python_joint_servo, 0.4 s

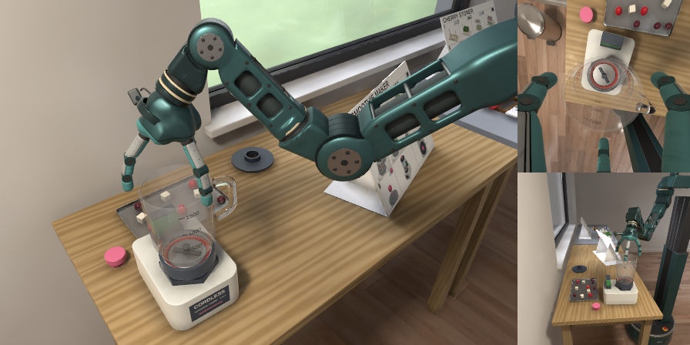R joints -44 44 93 14 -96 162, 456 398 318, 6 3 -100, -37 -93 -5, 144, tips 0 -80 153, 70 40 153, -70 40 153. Torso joints 825. Base. Camera -83 641 742, 63 -50 -59, -63 -77 -2
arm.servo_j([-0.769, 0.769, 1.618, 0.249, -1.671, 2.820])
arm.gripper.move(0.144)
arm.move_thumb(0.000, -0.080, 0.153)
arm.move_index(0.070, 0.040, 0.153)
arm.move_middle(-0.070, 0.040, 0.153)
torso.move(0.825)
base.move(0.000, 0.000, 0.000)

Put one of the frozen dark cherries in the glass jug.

arm.servo_j([-0.743, 0.808, 1.642, 0.311, -1.773, 2.812])
arm.gripper.move(0.136)
arm.move_thumb(0.000, -0.077, 0.152)
arm.move_index(0.067, 0.038, 0.153)
arm.move_middle(-0.066, 0.038, 0.152)
